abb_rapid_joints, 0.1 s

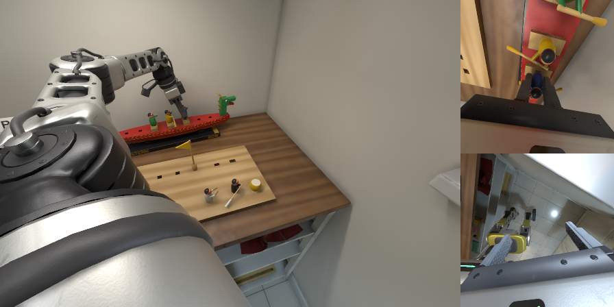R joints -9 134 49 115 -36 96 -145, 280 -210 404, 0 0 -100, 30 -95 0, 110. L joints 97 86 -106 46 -70 76 -59, 350 700 121, 24 -8 -97, 29 96 0, 23. Torso joints 480. Base. Head 52 42. Camera 92 66 480, 47 59 -66, 78 -62 0
T_ROB_R: MoveAbsJ [-8.6,133.7,49.4,115.4,-35.8,96.3,-145.3], vmax, fine, tool0;
T_ROB_R: g_MoveTo 110.0;
T_ROB_L: MoveAbsJ [96.8,85.8,-106.2,46.5,-70.3,75.7,-58.9], vmax, fine, tool0;
T_ROB_L: g_MoveTo 22.7;
Set_torso [479.9];
Set_base [0.0,0.0,0.0];
Set_head [51.6,41.6];

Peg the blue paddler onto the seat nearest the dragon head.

T_ROB_L: MoveAbsJ [95.8,85.6,-106.6,46.3,-69.3,74.8,-59.3], vmax, fine, tool0;
T_ROB_L: g_MoveTo 12.6;
